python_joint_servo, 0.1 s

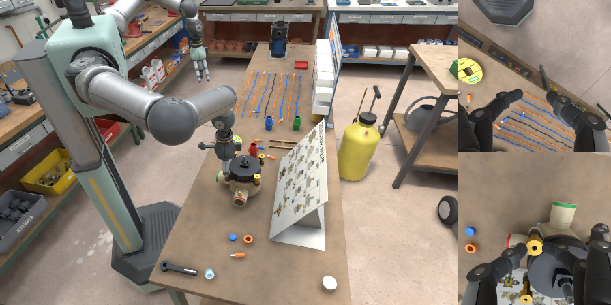R joints 95 62 -112 120 -73 -7 74, 423 -310 159, 0 0 -100, 30 95 0, 19, tips 0 -19 144, 23 85 143, 0 17 146, -23 87 141. L joints 122 56 -123 120 -77 12 61, 455 302 285, 0 1 -100, -1 100 1, 32, tips 0 26 145, 23 -103 129, 0 -24 147, -23 -100 131. Torso joints 818. Base. Camera 270 -1000 857, 18 74 -65, 96 -27 -5
right.servo_j([1.652, 1.075, -1.962, 2.086, -1.271, -0.122, 1.286])
right.gripper.move(0.019)
right.move_thumb(0.000, -0.019, 0.144)
right.move_index(0.023, 0.085, 0.143)
right.move_middle(0.000, 0.017, 0.146)
right.move_ring(-0.023, 0.087, 0.141)
left.servo_j([2.125, 0.976, -2.139, 2.096, -1.341, 0.204, 1.064])
left.gripper.move(0.032)
left.move_thumb(0.000, 0.026, 0.145)
left.move_index(0.023, -0.103, 0.129)
left.move_middle(0.000, -0.024, 0.147)
left.move_ring(-0.023, -0.100, 0.131)
torso.move(0.818)
base.move(0.000, 0.000, 0.000)

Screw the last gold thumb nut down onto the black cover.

right.servo_j([1.634, 1.080, -1.939, 2.087, -1.281, -0.127, 1.509])
right.gripper.move(0.005)
right.move_thumb(0.000, -0.017, 0.143)
right.move_index(0.023, 0.085, 0.142)
right.move_middle(0.000, 0.012, 0.144)
right.move_ring(-0.023, 0.089, 0.140)
left.move_middle(0.000, -0.024, 0.146)
left.move_ring(-0.023, -0.103, 0.128)
